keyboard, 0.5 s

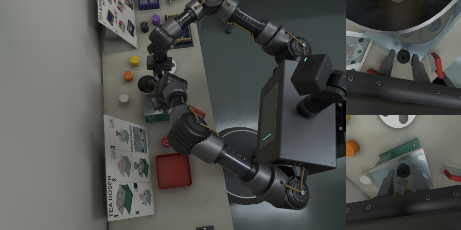R -79 1149 601, -4 100 -7, 100 3 -6, 35. L -59 1149 436, -5 100 6, 90 2 43, 36. Camera 2114, -1 95 33, 100 2 0

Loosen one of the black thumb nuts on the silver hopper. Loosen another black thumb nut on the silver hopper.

R> a1 f1 k2 e58 l4 L> w1 k3 e58 j3
